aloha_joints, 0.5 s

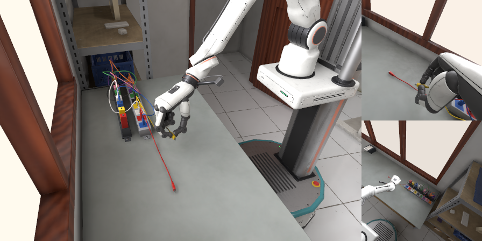R joints -9 33 111 -42 -21 61, 713 200 88, 13 30 -95, 97 17 18, 0, tips 24 54 154, 26 78 156, 10 64 90, -15 60 80, -31 59 73. Torso joints 566. Base. Camera 882 820 651, -25 -76 -61, -95 31 0
[-0.160, 0.573, 1.932, -0.741, -0.360, 1.061, 0.00, 0.024, 0.054, 0.154, 0.026, 0.078, 0.156, 0.010, 0.064, 0.090, -0.015, 0.060, 0.080, -0.031, 0.059, 0.073, 0.566, 0.000, 0.000, 0.000]

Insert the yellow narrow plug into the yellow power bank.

[-0.180, 0.495, 1.985, -0.166, -0.349, 0.419, 0.00, 0.027, 0.071, 0.146, 0.030, 0.061, 0.146, 0.010, 0.064, 0.089, -0.015, 0.061, 0.079, -0.031, 0.059, 0.072, 0.566, 0.000, 0.000, 0.000]
